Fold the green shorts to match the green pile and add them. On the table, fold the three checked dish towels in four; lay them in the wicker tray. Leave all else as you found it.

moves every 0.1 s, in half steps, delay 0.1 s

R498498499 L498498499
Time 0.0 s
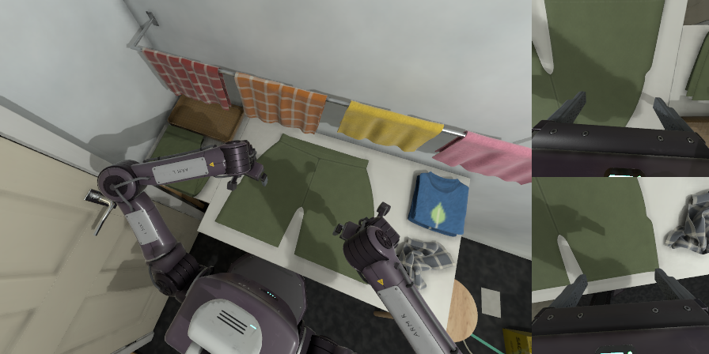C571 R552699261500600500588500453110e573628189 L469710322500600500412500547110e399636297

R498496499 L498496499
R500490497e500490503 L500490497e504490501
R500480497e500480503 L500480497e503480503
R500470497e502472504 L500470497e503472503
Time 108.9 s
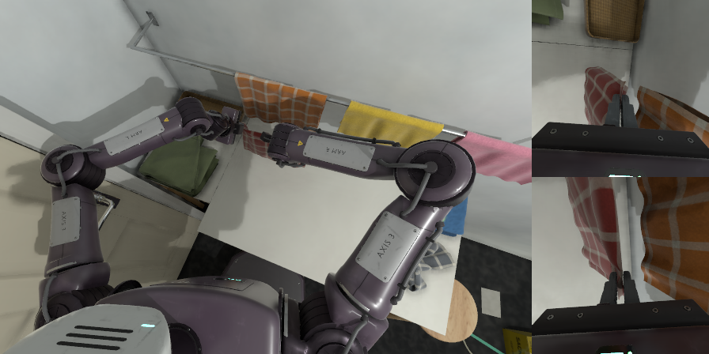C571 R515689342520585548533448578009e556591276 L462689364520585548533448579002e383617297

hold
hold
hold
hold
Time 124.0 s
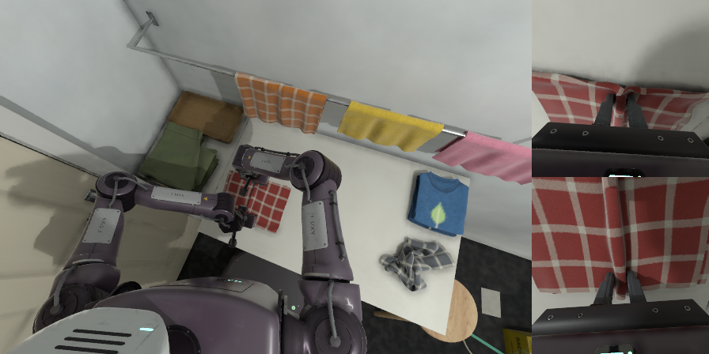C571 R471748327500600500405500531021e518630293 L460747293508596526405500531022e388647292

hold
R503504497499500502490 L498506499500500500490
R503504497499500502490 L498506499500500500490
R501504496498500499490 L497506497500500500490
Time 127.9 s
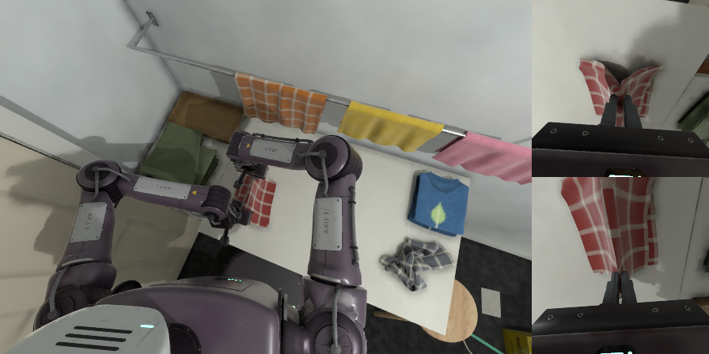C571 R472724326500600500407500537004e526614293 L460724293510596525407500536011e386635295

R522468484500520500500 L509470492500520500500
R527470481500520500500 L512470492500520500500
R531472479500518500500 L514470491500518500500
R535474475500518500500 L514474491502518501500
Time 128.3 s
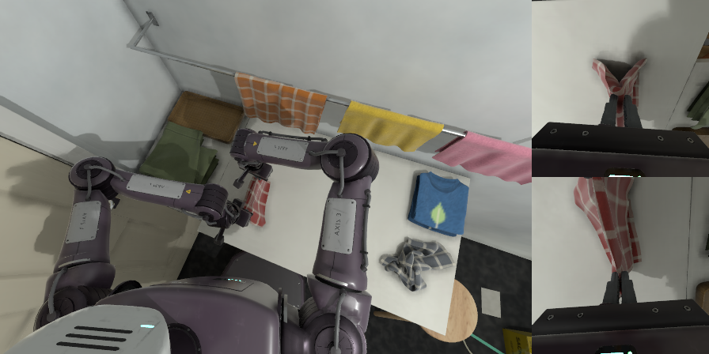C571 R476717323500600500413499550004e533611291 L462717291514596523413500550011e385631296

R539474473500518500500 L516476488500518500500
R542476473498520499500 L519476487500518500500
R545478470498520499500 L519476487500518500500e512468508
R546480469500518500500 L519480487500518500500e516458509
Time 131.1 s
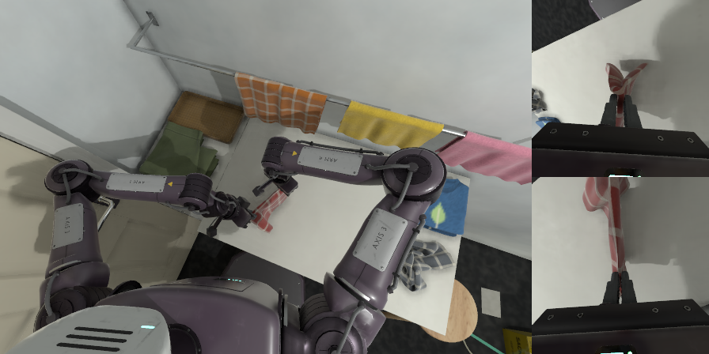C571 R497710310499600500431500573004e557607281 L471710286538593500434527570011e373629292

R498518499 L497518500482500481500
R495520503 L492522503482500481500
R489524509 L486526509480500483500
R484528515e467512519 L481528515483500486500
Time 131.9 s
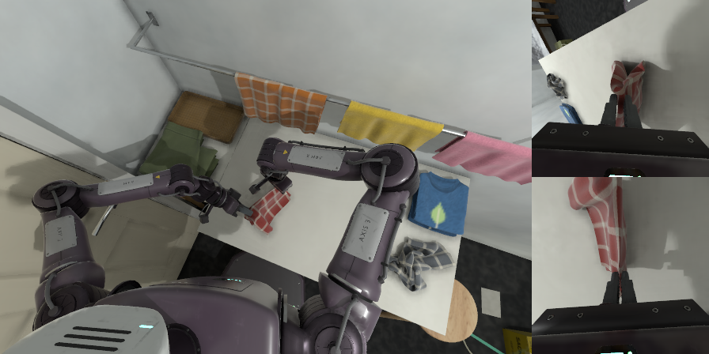C571 R492720315500600500431500573004e549612286 L466720291557579479443557560011e361636283

R474512527 L474512527
R472510529 L471510528
R476504524 L476506521
R484500515 L484502515
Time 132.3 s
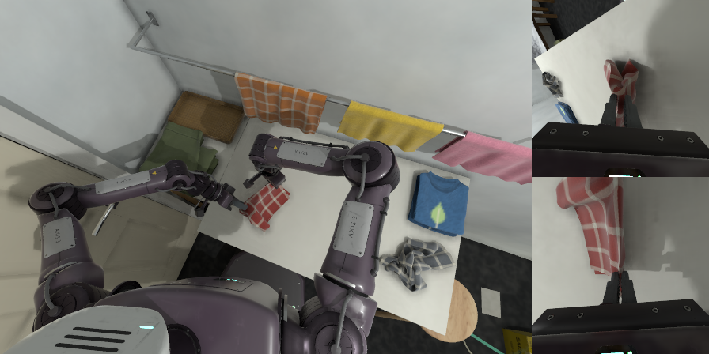C571 R486723321500600500431500573004e542615289 L461723297557579479444557560011e359636282

R492500506 L492500506
hold
hold
hold
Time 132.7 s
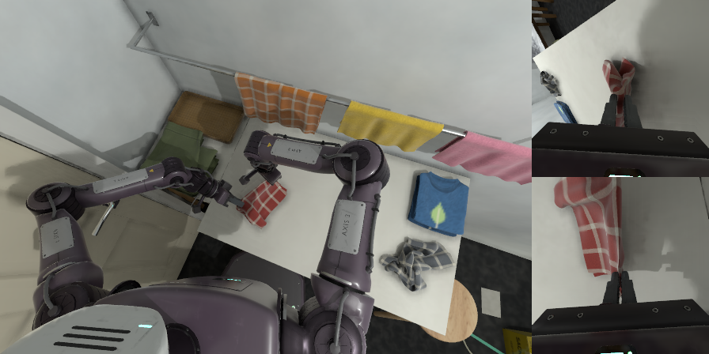C571 R484724324500600500431500573004e539616290 L458724300557579479443557560011e358636281

hold
R504498498
R506498500
hold
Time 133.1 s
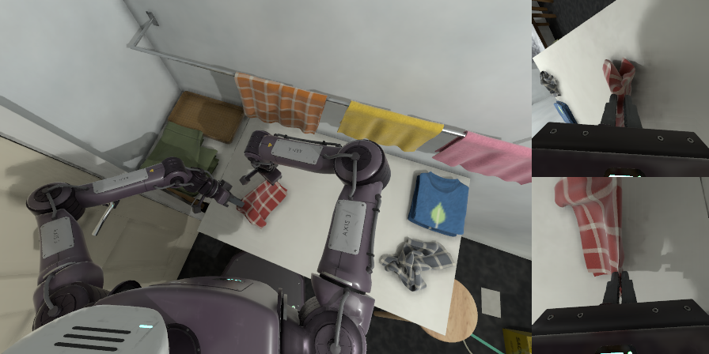C571 R484724324500600500431500573004e539616290 L458724300557579479443557560011e358636281

hold
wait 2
R496504505 L495504503502500501500
R489512512 L488510511503500503500
R484518518 L481518515505500504500
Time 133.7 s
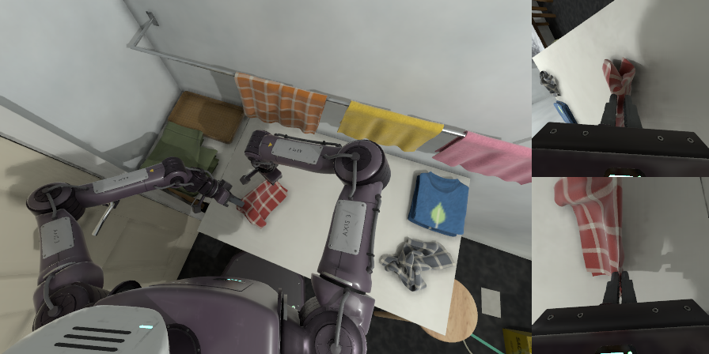C571 R484724324499600500431500573004e539616290 L458724300557580480443556560011e359636281

R482520521 L477522520505500504500
R479522521 L477524520503500505500
R479524521 L477524520505500507500
R480524520 L479526518506500505500
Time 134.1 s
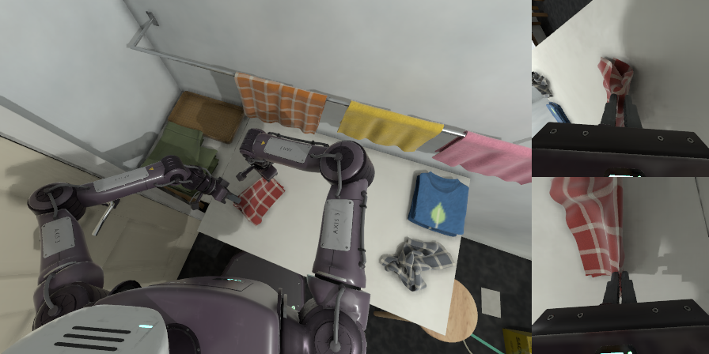C571 R480728328500600500431500573004e532620292 L454728304555581482442553562011e359636282

R482524521 L479526518506500505500
R483526520 L479526518506500505500
R483526520 L480526520506500505500e511500509
R483526520 L480528520505500507500
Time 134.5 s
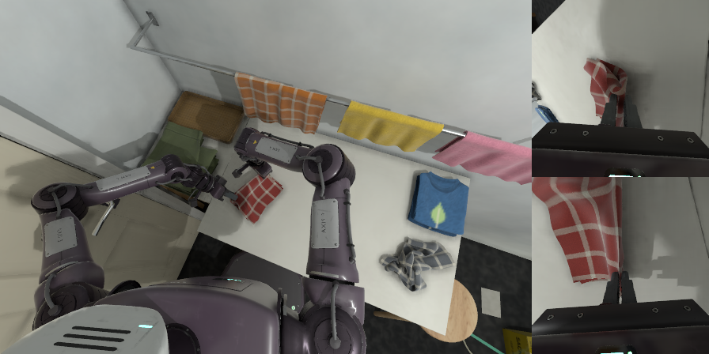C571 R475734333500600500431500573004e524625293 L449734309552584485440548564011e360637282

R483526520 L481526518505500507500
R484528518 L481528515506500505500
R484526518 L481528515506500505500
R488520514 L485522511506500505500
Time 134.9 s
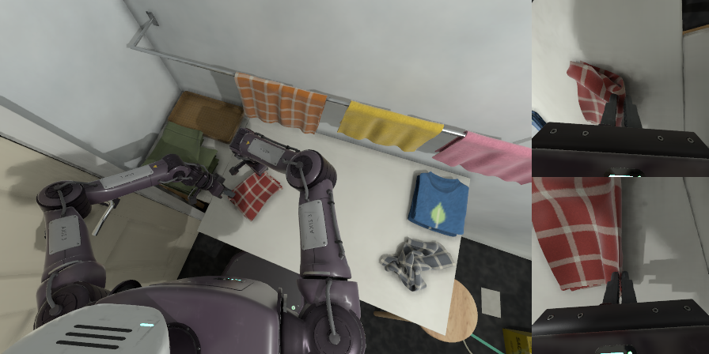C571 R470741339500600500431500573004e515631293 L444741315548587489438543566011e362638283

R493514508 L491514508
R499506502 L495506503
L498502499500500503500
R503502497
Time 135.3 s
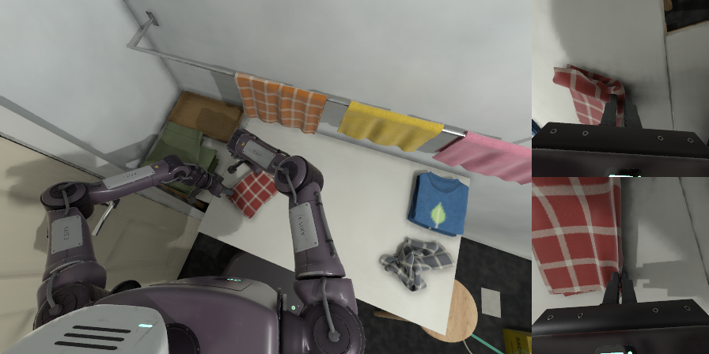C571 R468745341500600500431500573004e509635292 L442745317546588491437540567011e362639283

hold
hold
R503500497500500500524 L500498497500500500517
hold
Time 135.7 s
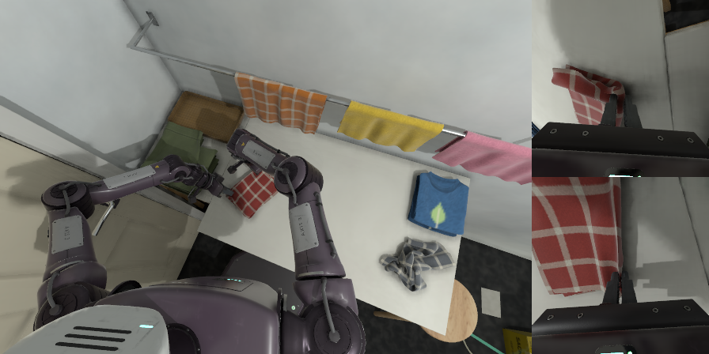C571 R468745341499600500431500573004e509635292 L442745317546589491437539567011e363639284

hold
hold
hold
hold
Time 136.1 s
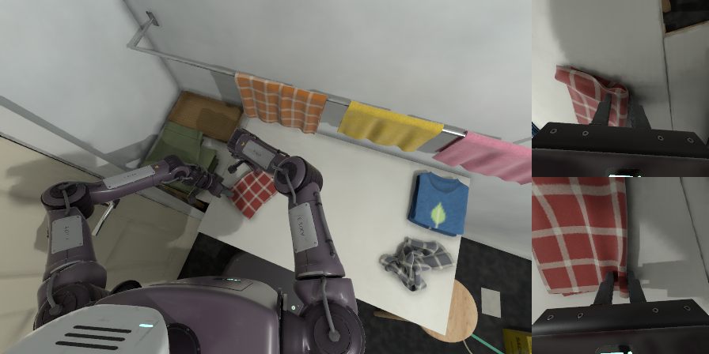C571 R468745341500600500431500573027e508635291 L442745317546589491437539567028e363639283

hold
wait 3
R502498494 L504498498
hold
hold
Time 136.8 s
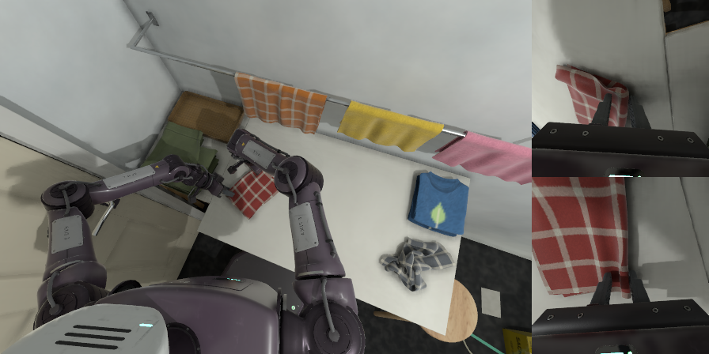C571 R468745341500600500431500573028e509635292 L442745317546589491437539567028e363639284

L503498497
hold
R501498498 L500496500
R489494509 L489492512
R481486518500500500507 L477486523500500500507
R487468512 L476468516
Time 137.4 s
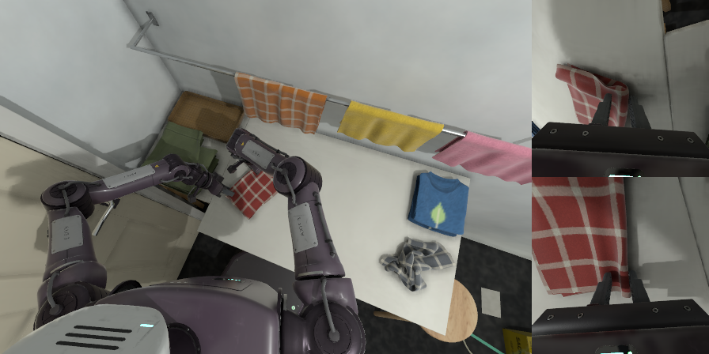C571 R467745342499600500431500573028e507635291 L441744318546589491437539567028e363639284

R497450500501500498516 L479450503500500500516
R509436489 L484438491e474468488
R516434485500502500500e542464510 L489436485502500501517e476464487
R520444486499512502500 L492450485506510502500
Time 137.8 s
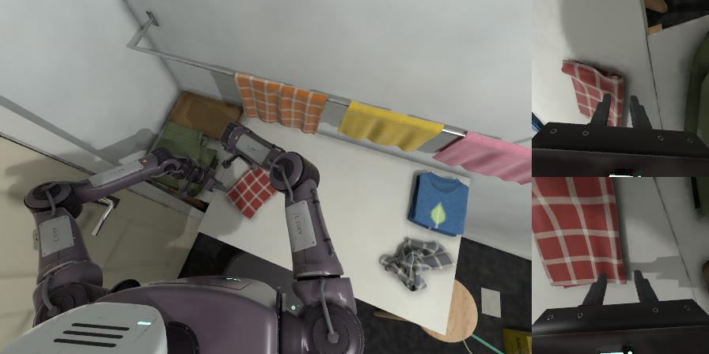C571 R465735344500600500431500573044e508629293 L436734320546588491437539567037e357633281

R523456486499522502500 L495468485509520505500
R526462485500528500500 L496476486512524508500
R530462481500528500503 L496478486512524508500
R537464476500528500500 L498478485513524506500
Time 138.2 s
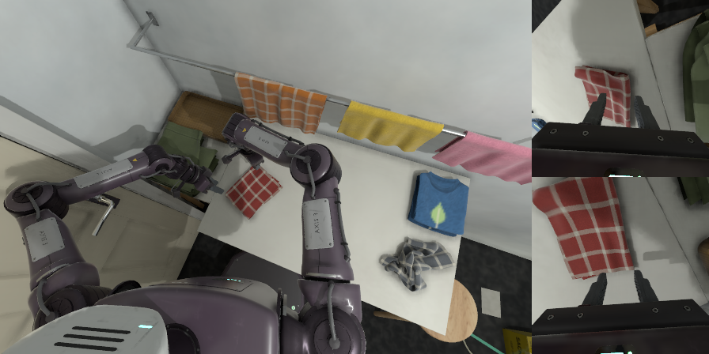C571 R470724341500600500443500582044e519624293 L434726317542591492445532577045e354627280

R544464474500528500500 L500478482513524506503
R549468471500528500500 L503482481512524508500
R553470469500528500504 L506484484512524508500
R557474468499526502500e558472485 L507486482512524508500
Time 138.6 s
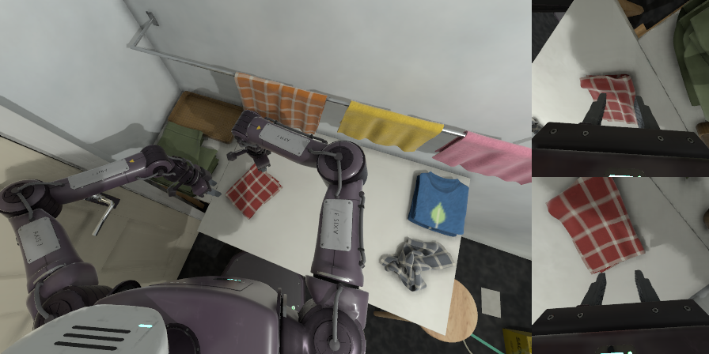C571 R479717336500600501462499592047e533620292 L434722314536593494459522588045e354624280

R563476465497526500500e558466482 L509486481513524506500
R568478461498528499500e565480474 L511488481513524506500
R571482458500528500500e569492467 L511490481513524506500e515488513
R578486456500528500500 L517492480512524508500
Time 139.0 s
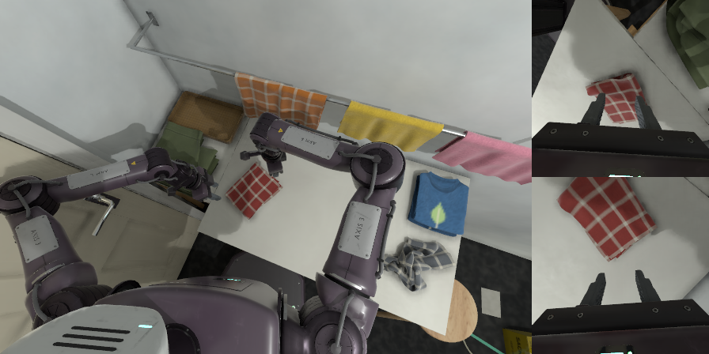C571 R492712329500600500482500598048e548614287 L436719310530595497475511596048e355621281

R578488456500526500500 L520494480512524508500
R564496463498520499500 L516498482509518505500
R544498474497514500500 L512498489506512502500
R522498487500508500500 L505498494504506501500
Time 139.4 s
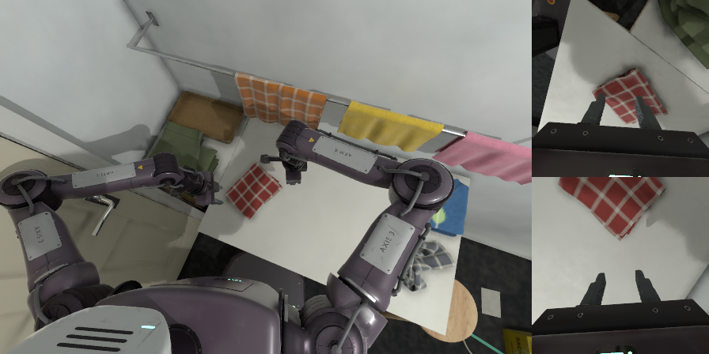C571 R508709320500600501501499600048e563614277 L439718306525597501491502600048e358619284

hold
hold
hold
hold
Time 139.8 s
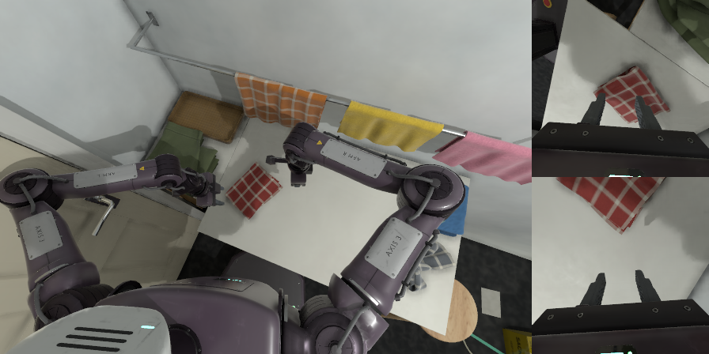C571 R511709318500600501505499600048e566614275 L440718306525597502494500600048e359619284

R500500497 L500500497
R498500499 L498500499
hold
hold
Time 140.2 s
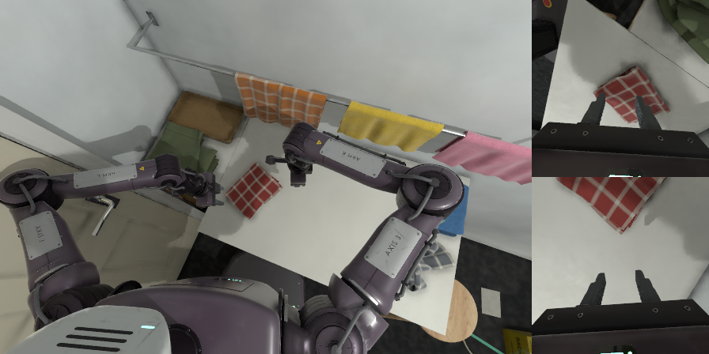C571 R511709319500600501505499600048e565614275 L440718306525597502494500600048e359619284

hold
L510504498498510499503
L520512499498520496500
L530518499498526493500
L533522499498530493500
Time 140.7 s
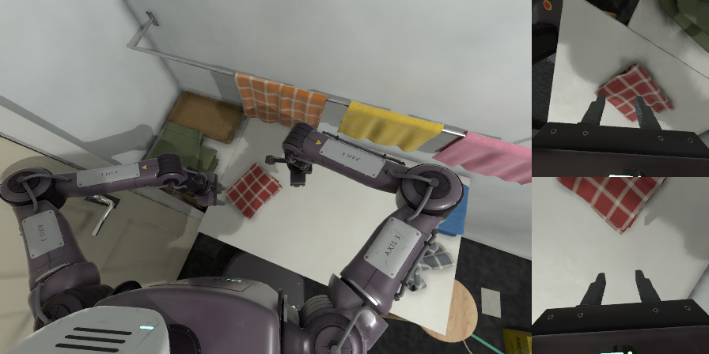C571 R511709319500600501505499600048e565614275 L442719306526597499502501600050e360620286

L533522499498532493500
L530522499497534492500
L527524500497534492500
L527522500498532493500
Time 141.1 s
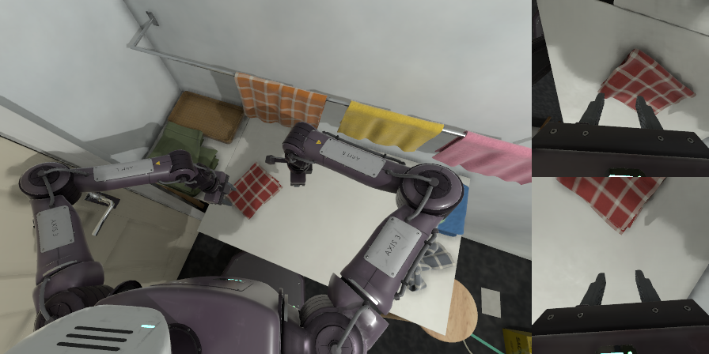C571 R511709319500600501505500600048e565614275 L449725307530595490526502596051e367623290

L523522498498532493500e538508517
L518524497497534492500e541504517
L515524498498534490500
L513524498498532490500
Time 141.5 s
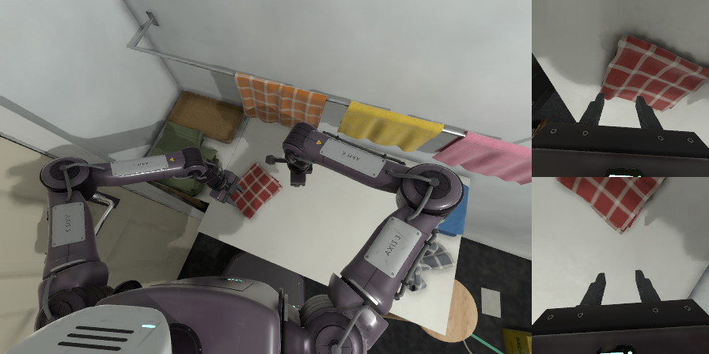C571 R511709319500600501505499600048e565614275 L454730307531593479550502587051e375625294

L507524495498532493500
L502522494498528493500
L501524496498516496500
L498526499
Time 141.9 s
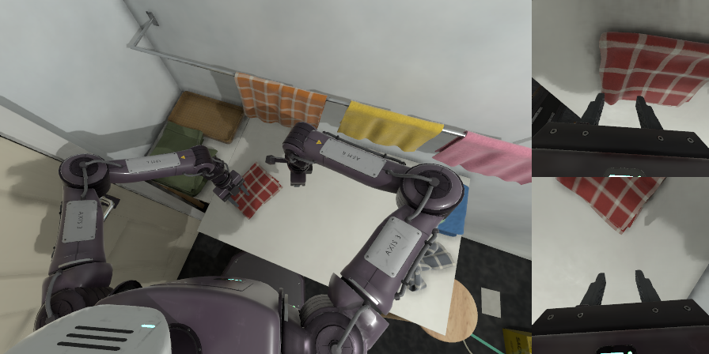C571 R511709319500600501505499600048e565614275 L457736306531590470569500572051e382627296

L498526499
L498526496
L497526497
L498524499
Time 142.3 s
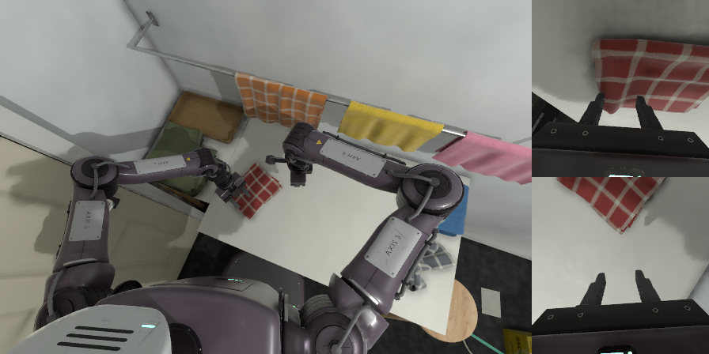C571 R511709319500600501505499600048e565614275 L457742306531590469571500570051e385631296

L500518497
L500512500
L498506499
hold
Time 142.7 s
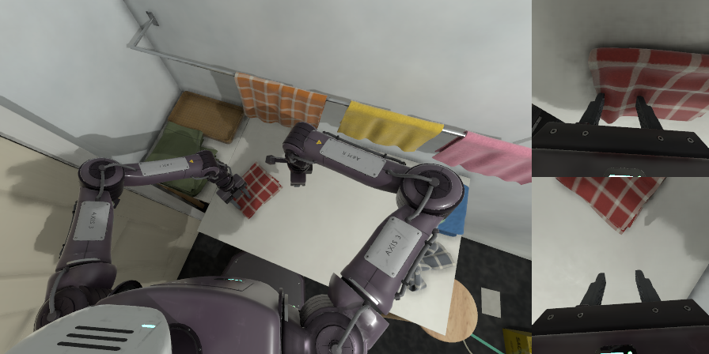C571 R511709319500600501505499600048e565614275 L457746306531590469571500570051e387634296

hold
L498504499
L498506499500500500490
L498506499502500501490
L498506499502500501490
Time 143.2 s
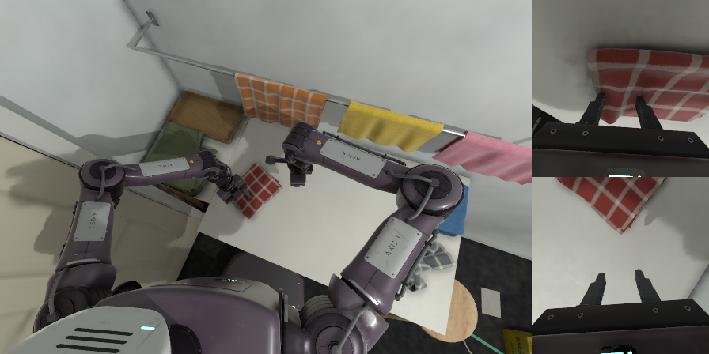C571 R511709318500600501505499600048e565614275 L457746306531590469571500570050e387634296

hold
hold
hold
L495506496500500500490
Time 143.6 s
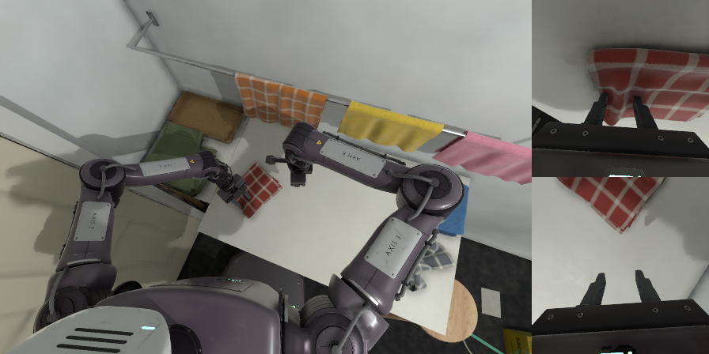C571 R511709319500600501505500600048e565614275 L457746306531590469571500570041e387634296

L495506496500500500490
L498506496500500500490
L498506496499500502490
L497506497499500502490
